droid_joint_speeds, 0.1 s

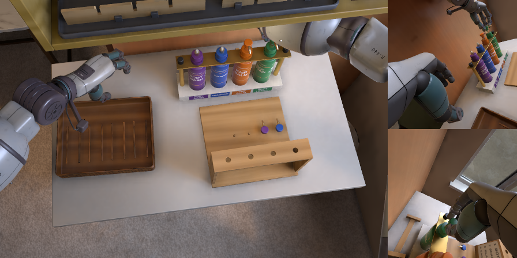R joints 128 23 -118 71 86 -105 141, 844 -227 266, 0 -4 -100, -14 -99 4, 13, tips 22 42 153, 30 74 154, 6 76 154. L joints 115 66 -98 108 90 -29 -1, 755 235 269, 23 -21 -95, -71 63 -32, 67, tips 22 -14 153, 30 -102 155, 6 -102 154. Torso joints 481. Base. Camera 263 77 1195, 33 -4 -94, -13 -99 0

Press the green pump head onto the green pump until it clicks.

[0.00, 0.01, 0.00, 0.01, 0.00, 0.00, 0.01, 1.00, 0.000, 0.000, 0.000, 0.000, 0.000, 0.000, 0.000, 0.000, 0.000, 0.01, 0.00, 0.00, 0.01, 0.00, 0.00, 0.01, 0.44, 0.000, 0.000, 0.000, 0.000, 0.000, 0.000, 0.000, 0.000, 0.000, -0.001, 0.000, 0.000, 0.00]
